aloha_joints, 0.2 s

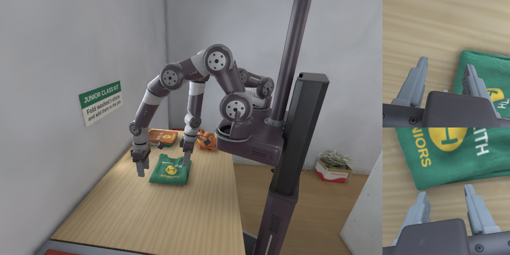R joints -51 72 -22 124 -8 -1 34, 307 112 103, 8 10 -99, 41 -91 -6, 50. L joints 15 26 72 51 0 30 8, 434 291 107, -1 0 -100, 39 -92 0, 50. Torso joints 842. Base. Camera -113 796 647, 46 -79 -40, -86 -51 2
[0.262, 0.461, 1.265, 0.892, -0.004, 0.529, 0.138, 0.53, -0.883, 1.251, -0.379, 2.162, -0.136, -0.026, 0.599, 0.53, 0.842, 0.000, 0.000, 0.000]

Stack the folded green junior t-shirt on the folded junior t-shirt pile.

[0.262, 0.469, 1.270, 0.889, 0.053, 0.516, 0.089, 0.53, -0.922, 1.307, -0.452, 2.132, -0.314, 0.058, 0.813, 0.53, 0.842, 0.000, 0.000, 0.000]
